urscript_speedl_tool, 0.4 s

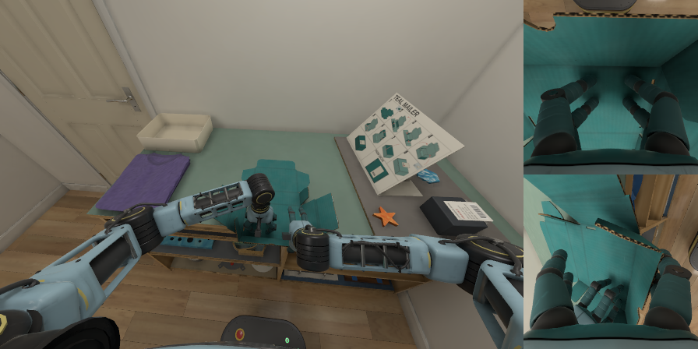R 112 550 266, 3 81 59, -5 59 -81, 112, tips 19 -66 132, 19 68 130, -19 67 131, -19 -66 131. L -5 599 304, 0 100 1, -100 0 9, 37, tips 19 26 131, 19 -27 131, -19 -26 131, -19 26 131. Base. Camera 616, 0 73 69, 100 0 0

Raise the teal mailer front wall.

speedl(in_tool([-0.002, -0.051, 0.061, -0.97, 0.02, 0.02]), a=5) # right
rq_move(24) # right
set_thumb([0.000, 0.000, 0.000]) # right
set_index([0.000, -0.003, 0.002]) # right
set_middle([0.000, 0.000, 0.000]) # right
set_ring([0.000, 0.000, 0.000]) # right
speedl(in_tool([0.000, 0.000, 0.000, 0.00, 0.00, 0.00]), a=5) # left
rq_move(164) # left
set_thumb([0.000, 0.000, 0.000]) # left
set_index([0.000, 0.000, 0.000]) # left
set_middle([0.000, 0.000, 0.000]) # left
set_ring([0.000, 0.000, 0.000]) # left
set_base([0.000, 0.000, 0.000])
